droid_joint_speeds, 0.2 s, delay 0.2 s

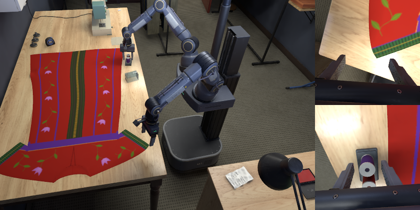R joints 35 39 15 86 -36 53 -80, 484 -420 857, 0 0 -100, 98 -21 0, 55. L joints 22 30 -3 84 -20 50 -1, 509 440 935, 14 5 -99, 23 -97 -2, 88. Torso joints 515. Base. Camera 683 1212 1980, -19 -68 -71, -97 24 4

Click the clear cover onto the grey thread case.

[-0.28, -0.18, -0.10, 0.21, 0.10, 0.00, 0.78, 0.26, -0.24, 0.22, -0.12, -0.31, -0.04, -0.06, 0.50, 0.20, 0.000, 0.000, 0.000, 0.00]
